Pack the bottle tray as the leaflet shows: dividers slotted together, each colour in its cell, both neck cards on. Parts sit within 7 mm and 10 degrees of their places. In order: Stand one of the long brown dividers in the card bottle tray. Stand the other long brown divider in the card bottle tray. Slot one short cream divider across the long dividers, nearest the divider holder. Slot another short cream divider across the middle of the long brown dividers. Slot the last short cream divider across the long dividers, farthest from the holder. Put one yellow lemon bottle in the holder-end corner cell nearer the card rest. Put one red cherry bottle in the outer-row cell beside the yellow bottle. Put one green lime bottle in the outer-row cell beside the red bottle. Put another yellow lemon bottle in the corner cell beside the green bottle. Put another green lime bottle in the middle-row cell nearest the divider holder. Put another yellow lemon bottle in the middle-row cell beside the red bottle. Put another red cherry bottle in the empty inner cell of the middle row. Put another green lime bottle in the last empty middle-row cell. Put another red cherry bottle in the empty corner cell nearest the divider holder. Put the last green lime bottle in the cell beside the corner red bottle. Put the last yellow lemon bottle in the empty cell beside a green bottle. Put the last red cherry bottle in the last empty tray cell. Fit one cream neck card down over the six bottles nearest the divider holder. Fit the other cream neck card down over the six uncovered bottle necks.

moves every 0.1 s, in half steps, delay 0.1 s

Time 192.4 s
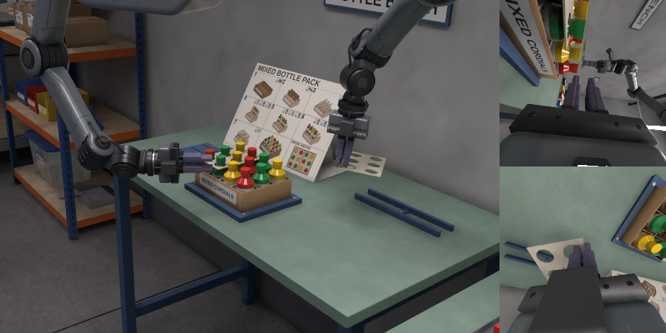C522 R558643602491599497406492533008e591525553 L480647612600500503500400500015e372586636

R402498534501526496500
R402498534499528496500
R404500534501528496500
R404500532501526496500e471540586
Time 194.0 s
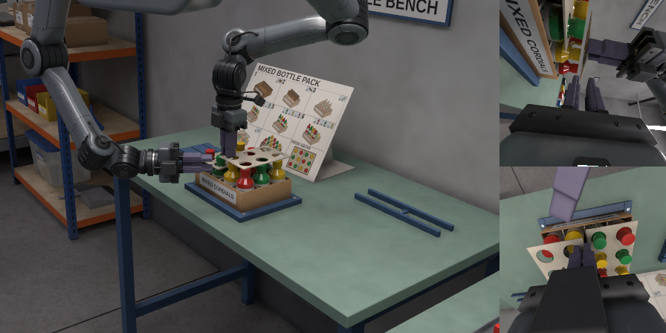C522 R490648626500600500440500580008e557555608 L480647612600500503500400500015e372586636

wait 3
L518500500
L539500500
L549500501
L547500501
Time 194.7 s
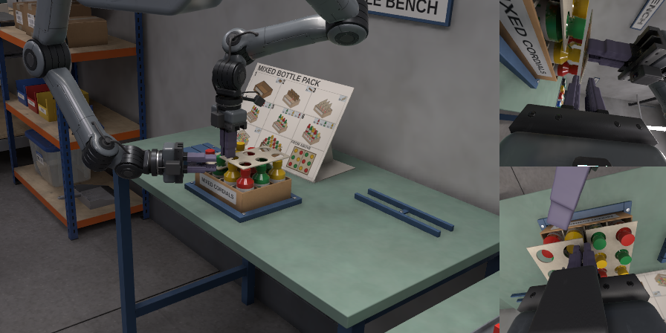C522 R489648626500600500440500580008e558555608 L482647612600500504500400500015e374587636

L543498500
L539500500500500502485
L524500501
L510500502
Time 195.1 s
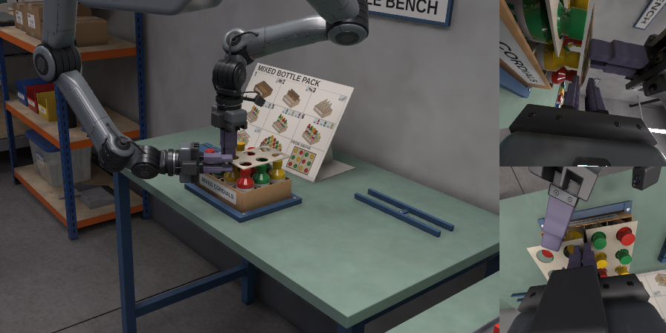C522 R490648626500600500440500580008e558555608 L493647612600500503500400500015e381589635

hold
hold
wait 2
R498500500500500500511
hold
